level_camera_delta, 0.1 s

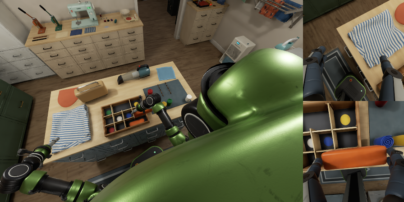R -72 777 359, -8 97 24, 94 -1 33, 126, tips 0 -84 140, 12 83 141, -12 85 140. L -602 688 49, -48 86 15, 29 -1 96, 126, tips 0 75 145, 12 -74 147, -12 -74 147. Base. Head -34 60. Camera 933, 0 87 49, 100 0 0

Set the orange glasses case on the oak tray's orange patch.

R453519458500500501500t500529509i500477508m500475509 L500500500 B500500500 E500500
